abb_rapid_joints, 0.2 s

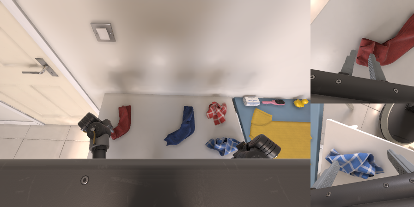R joints -15 -8 36 117 12 -101 -79, 236 -421 862, 0 0 -100, -51 86 0, 110. L joints -3 -11 13 97 36 -89 -18, 378 281 806, 9 -14 -99, 53 -83 16, 30. Torso joints 930. Base. Head 0 60. Camera 117 0 1609, 50 0 -87, 0 -100 0
T_ROB_R: MoveAbsJ [-14.8,-8.4,36.3,117.4,11.7,-100.7,-79.4], vmax, fine, tool0;
T_ROB_R: g_MoveTo 110.0;
T_ROB_L: MoveAbsJ [-2.7,-10.6,13.3,97.0,36.0,-88.6,-18.1], vmax, fine, tool0;
T_ROB_L: g_MoveTo 29.8;
Set_torso [929.7];
Set_base [0.0,0.0,0.0];
Set_head [0.0,59.9];

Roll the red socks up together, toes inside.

T_ROB_L: MoveAbsJ [-2.6,-10.9,13.8,96.6,35.8,-88.1,-18.3], vmax, fine, tool0;
